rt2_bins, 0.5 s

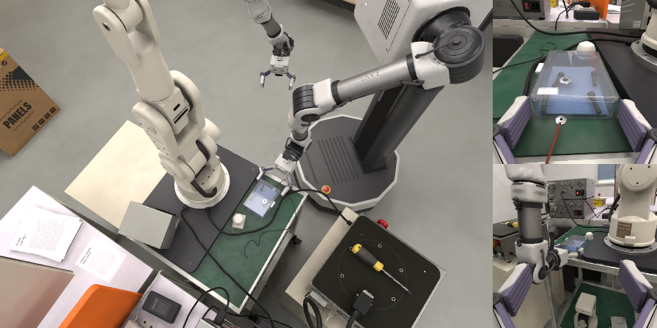R 400 -87 162, 38 92 0, 92 -38 0, 96. L 512 249 12, 74 65 -17, 66 -75 0, 96. Camera 645 680 1174, -5 -43 -90, -97 23 -5

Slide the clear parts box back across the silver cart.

0 128 128 128 128 128 128 0 109 118 145 124 133 123 0
